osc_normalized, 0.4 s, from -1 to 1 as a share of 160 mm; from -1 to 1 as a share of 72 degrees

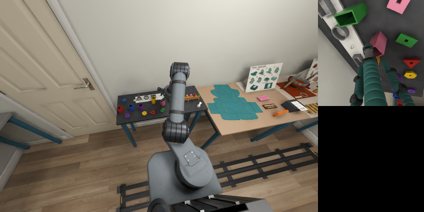R 703 1 107, 41 20 -89, -81 -37 -46, 56. Base. Head -9 52. Camera 14 157 883, 61 -10 -79, -16 -99 0

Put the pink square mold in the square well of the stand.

[0.060, 0.027, -0.109, -0.007, -0.005, 0.000, 0.13, 0.000, 0.000, 0.000, 0.000, 0.000]
